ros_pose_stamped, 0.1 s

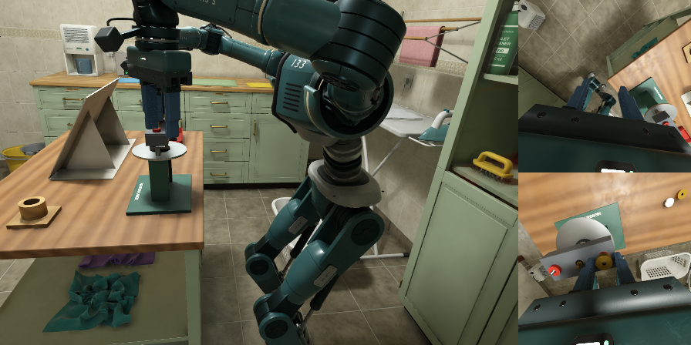R 475 -91 232, -1 0 -100, -2 -100 0, 35. L 421 318 315, 1 0 -100, 62 -79 1, 52. Base. Camera 353 859 469, -17 -90 -40, -99 16 6
right_pose: {position: {x: 0.4750, y: -0.0909, z: 0.2320}, orientation: {x: -1.000, y: 0.010, z: 0.003, w: 0.001}}
right_gripper: {position: 0.0347}
left_pose: {position: {x: 0.4215, y: 0.3180, z: 0.3154}, orientation: {x: 0.945, y: 0.327, z: 0.006, w: 0.001}}
left_gripper: {position: 0.0516}
base: {forward: 0.0000, left: 0.0000, turn_left: 0.000}

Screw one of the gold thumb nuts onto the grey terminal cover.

right_pose: {position: {x: 0.4750, y: -0.0909, z: 0.2318}, orientation: {x: -0.973, y: -0.233, z: 0.003, w: 0.000}}
right_gripper: {position: 0.0217}
left_pose: {position: {x: 0.4216, y: 0.3181, z: 0.3153}, orientation: {x: 0.945, y: 0.326, z: 0.006, w: 0.001}}
base: {forward: 0.0000, left: 0.0001, turn_left: 0.000}
